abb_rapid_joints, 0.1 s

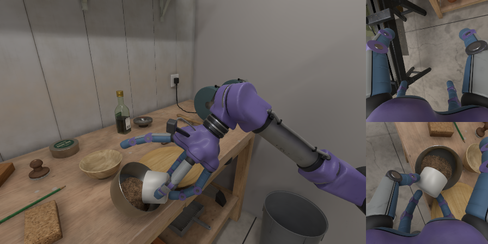R joints 15 -3 110 45 -106 129, 673 -175 81, 59 25 -76, 6 -96 -27, 68, tips 0 -38 179, 140 0 161, -1 50 181, -32 0 179. L joints 17 109 134 -115 92 -67, 467 413 332, 41 15 -90, 15 -98 -9, 195, tips 0 110 179, 110 0 179, 0 -110 179, -110 0 179. Camera 565 177 402, 16 -91 -38, -98 -18 1
T_ROB_R: MoveAbsJ [15.1,-3.3,109.6,45.0,-105.6,128.5], vmax, fine, tool0;
T_ROB_R: g_MoveTo 67.6;
T_ROB_R: Set_thumb [0.0,-37.6,179.2];
T_ROB_R: Set_index [139.9,0.0,160.8];
T_ROB_R: Set_middle [-0.8,49.6,181.3];
T_ROB_R: Set_ring [-32.4,0.0,179.1];
T_ROB_L: MoveAbsJ [16.5,109.0,133.6,-115.3,92.2,-66.5], vmax, fine, tool0;
T_ROB_L: g_MoveTo 195.4;
T_ROB_L: Set_thumb [0.0,109.8,178.8];
T_ROB_L: Set_index [109.9,0.0,178.8];
T_ROB_L: Set_middle [0.0,-109.9,178.8];
T_ROB_L: Set_ring [-109.9,0.0,178.8];

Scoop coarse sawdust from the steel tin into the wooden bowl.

T_ROB_R: MoveAbsJ [8.9,-3.0,113.5,41.7,-95.5,122.2], vmax, fine, tool0;
T_ROB_R: g_MoveTo 53.1;
T_ROB_R: Set_thumb [0.0,-23.8,173.9];
T_ROB_R: Set_index [140.4,0.0,160.4];
T_ROB_R: Set_middle [-0.7,29.5,175.3];
T_ROB_R: Set_ring [-31.9,0.0,178.5];
T_ROB_L: MoveAbsJ [16.5,109.2,133.6,-115.2,92.0,-66.4], vmax, fine, tool0;
